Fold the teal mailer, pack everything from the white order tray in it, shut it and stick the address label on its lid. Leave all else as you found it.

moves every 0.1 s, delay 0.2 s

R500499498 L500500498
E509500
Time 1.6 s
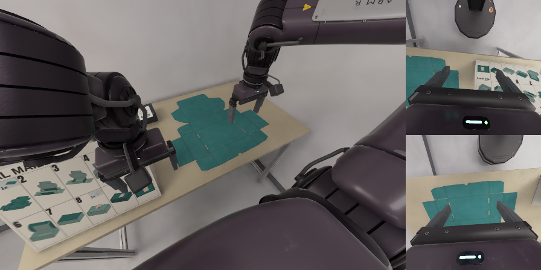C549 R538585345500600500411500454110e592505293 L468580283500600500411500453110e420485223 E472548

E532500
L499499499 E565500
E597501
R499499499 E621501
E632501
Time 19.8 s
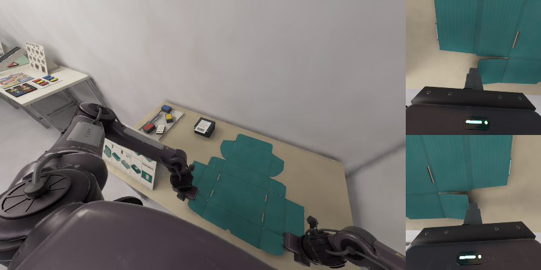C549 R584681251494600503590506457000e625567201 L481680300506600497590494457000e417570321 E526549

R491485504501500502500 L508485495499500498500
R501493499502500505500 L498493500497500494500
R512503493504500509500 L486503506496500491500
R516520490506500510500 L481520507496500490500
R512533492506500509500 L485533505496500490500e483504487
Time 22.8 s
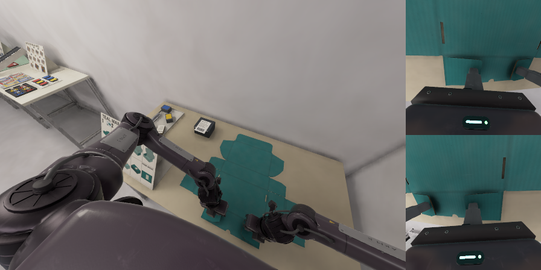C549 R548683268478597511587524458000e619580224 L517683283522597489587475458000e443582325 E526549

hold
hold
R499503500 L500503499
R499505500 L500505499
R501497499e501496502 L498497500
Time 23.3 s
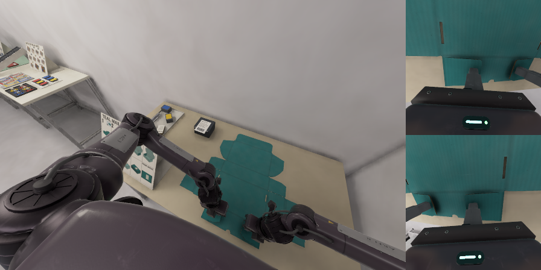C549 R548684268478597511587524458000e619581224 L517684283522597489587475458000e443582325 E526549

R503488498 L495488501
R508480496 L491480503
R513476493 L486475506
R518476490 L480475508e478479503
R522479487 L476479510
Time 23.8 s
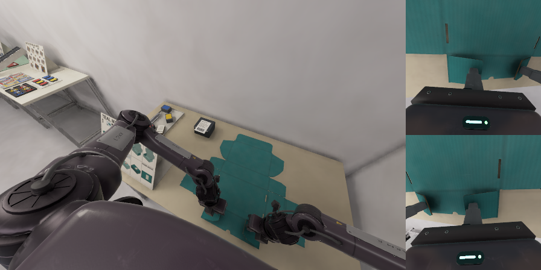C549 R550678267478597511587524458000e620578222 L514678284522597489587475458000e440580325 E526549

R525485487 L473486511
R527491487 L472491512
R526496487 L473497512
R526500489500500500540 L474501514500500500540
R532500495500500500540 L475500523500500500540
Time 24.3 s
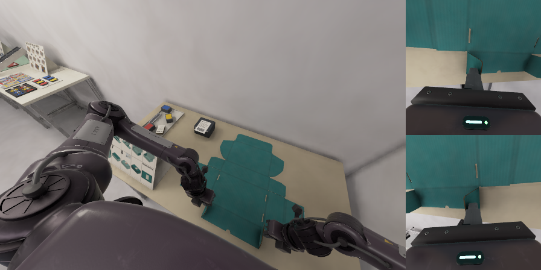C549 R564670261478597511587524458000e625568207 L501670291523597489587475458000e424570324 E526549

R541499503500500499540 L477498534500500501540
R546502512499500498540 L481502543501500503540
R547508520498500496540 L486508550503500504540
R545513527497500494540e502503529 L492513552503500506540e516496510
R542515530496500492540 L496516552503500508540
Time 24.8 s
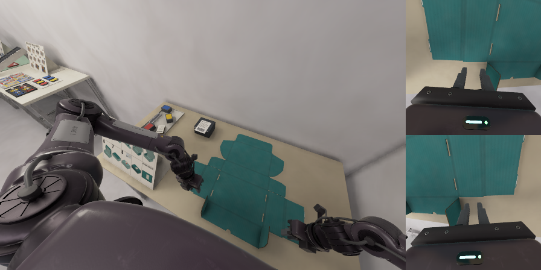C549 R585671263480597510588522458025e625563197 L490671309520598490588478458038e412565320 E526549

R538516529496500492540 L498516549504500508540
R533516525497500493540 L499515542504500506536
R521516515499500495535 L498516526503500504500
R509516506 L498516511
R502510500500500499500 L498510502
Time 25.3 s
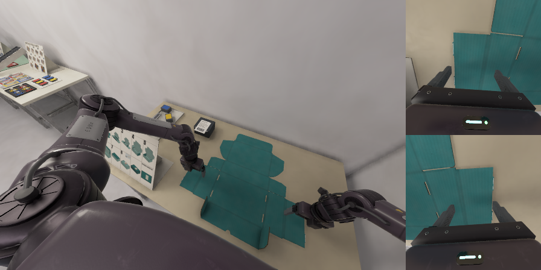C549 R606679277492600504590509457097e624566213 L487679334508600496590491457109e422565324 E526549

hold
hold
L500500499
hold
hold
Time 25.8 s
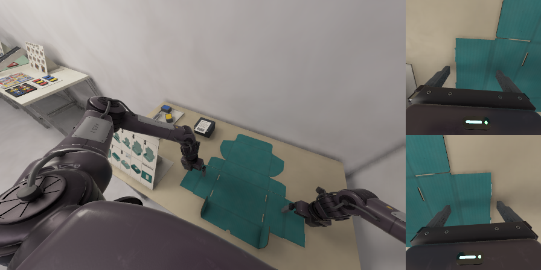C549 R608683278493600503590507457110e624569217 L487683336507600497590492457110e425567325 E526549

R497505500 L500504498
R495509500 L502509497
R494508501 L503509496
R494505502 L504505497
R493502502 L504502497
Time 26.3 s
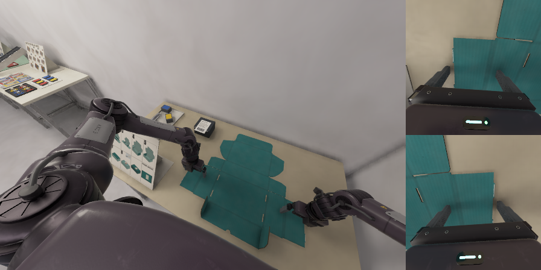C549 R607686278493600503590507457110e623570218 L488686335507600497590492457110e426569325 E526549

R491502503 L506501496
R493501503 L507501496
R493500503 L505500497
R494498502 L504497497
R495495502 L503494498
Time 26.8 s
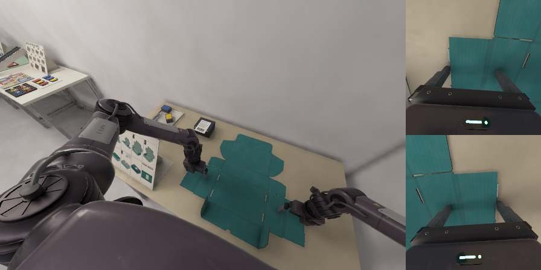C549 R605686279495600502590505456110e623571221 L490687335505600497590494457110e429570326 E526549

R495492502 L503492498
R495491501 L503492498
R497496500 L501496498
R500502499 L499501499
R502506498 L497506500
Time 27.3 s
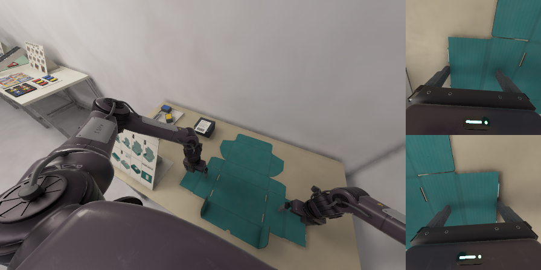C549 R605684279495600503590506456110e623570219 L490684334506600497590493457110e428569325 E526549

R503506498 L496507502
R500504499 L498504501
R498502500 L501502499
R496502501 L503502498
R494501501 L504501497
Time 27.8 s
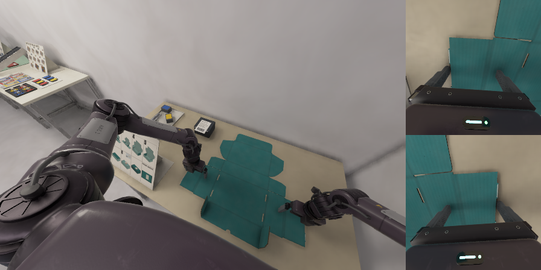C549 R606686279494600503590507457110e623571220 L490686335507600497590493457110e428570326 E526549

R493498502 L505498496
R495495501 L505495496
R496491501 L504490497
R495488501 L505487497
R494485502 L506485496e502493502
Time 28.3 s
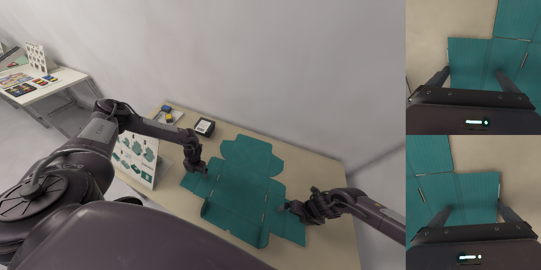C549 R604685279495600503590506456110e623571219 L490685334506600497590494457110e428570325 E526549

R492483503 L507484496e503490503
R490483504 L508483495e502493502
R489483505 L510483494
R488484505 L511484494
R486485506 L512485493
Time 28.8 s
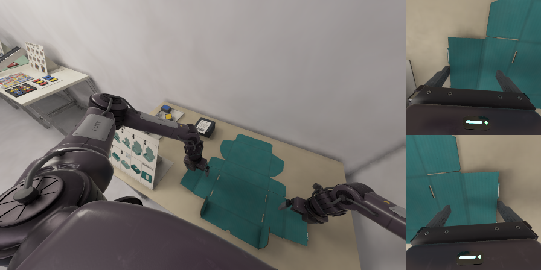C549 R603678280495600503590506456110e624568218 L492677334506600497590494457110e427565326 E526549

R485486506e500493507 L514486493
R485487507501500501460e499495509 L514487493499501499460
R484489507501500501460 L515488492500501499460
R485492507501500502460 L514491492500500498460
R491500504501499503500 L508500495499500497500
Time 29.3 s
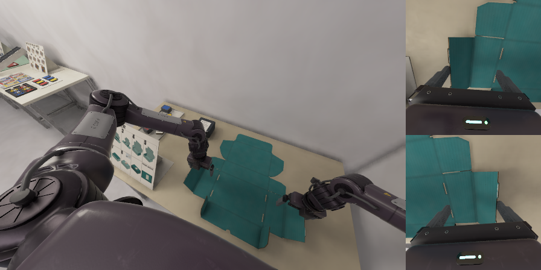C549 R597670283495600503590506456110e624565220 L498670331505600497590494457110e430563327 E526549

R497508500502499504500 L501509498498500496500
R502513497503500504460 L497513500497500495460
R506513496503500504460 L494514502497500495460
R507513495502500504460 L492513502498500495460
R508512495502500504460 L492517502498500495460
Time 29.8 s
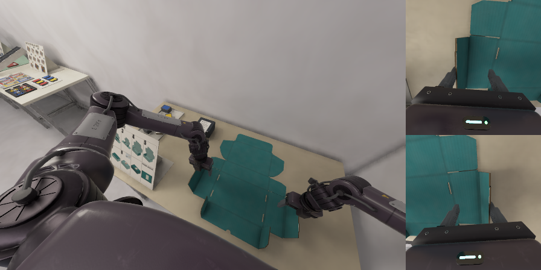C549 R595673284490599505589512457060e624566220 L499672330510599495590488457065e429564327 E526549

R509508497501500503471 L492510504499500497466
R507504497501500502500 L493504503499500498500
R502501497 L496501501
hold
hold
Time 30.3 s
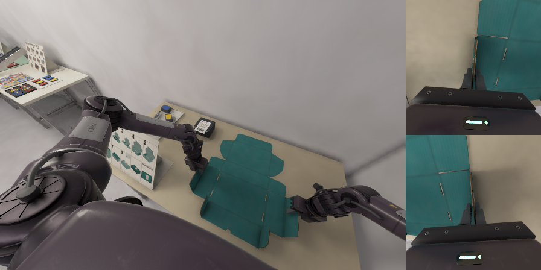C549 R600678282484598508589518457009e624568216 L495678332516598492589482457007e424566325 E526549

R499500500500500500491 L499500499500500500493
hold
hold
hold
R496487501499500499500 L502487497501500501500
R493475502499500497500 L505475496502500502500
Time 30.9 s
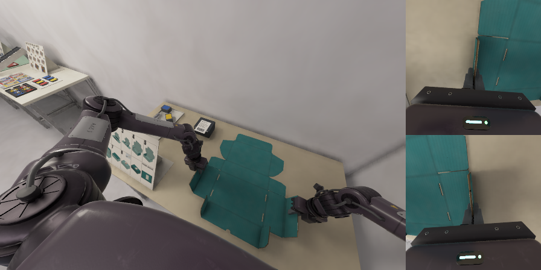C549 R600678282484598508589518457002e624568215 L495678332516598492589482457002e424567325 E526549

R488470504499500497500 L511470495502501503500
R484471507498500497500 L515471492502500504500
R479473510498500496500 L521473489502500504500
R474475512498500495500 L525476488502500504500e531489510
R469480515498500495500e492495535 L531480485502501504500e539492510
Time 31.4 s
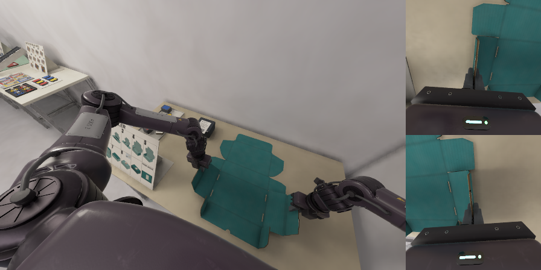C549 R596667283489599506589512457002e625564217 L499667330510599495590488457002e426562326 E526549

R465485517498500496500 L534485483502501504500e543498507
R463492517499500497500 L536492482502500503500e543500505
R464499517499500498500 L534499482501500502500
R468506515 L531505484
R472510513 L527509486
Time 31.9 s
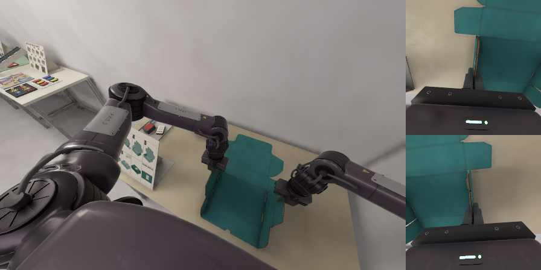C549 R580657291499600501590501456002e620562234 L515657323501600499590499457002e447559331 E526549

R478512510 L521511488
R484511507 L515510491
R499502500 L500501499
R515491492 L485491506
R528489486e515489477 L472488512
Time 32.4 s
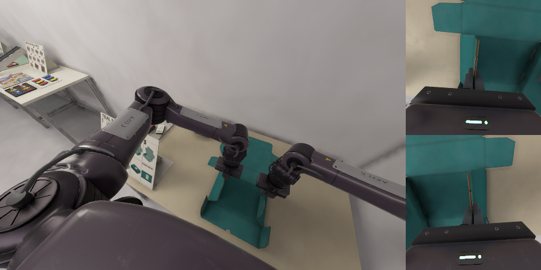C549 R567660297500600500590500457002e613566246 L528661316500600500590500457002e462562329 E526549

R534492483500500500540e516489472 L465491516500500500540
R538500481501500501540e516494466 L462499517499500498540
R536506482502501503540e514498464 L464505516499500496540
R525505487502501503540 L473505512499500497540
R514498493501500502528 L485500507499500498540
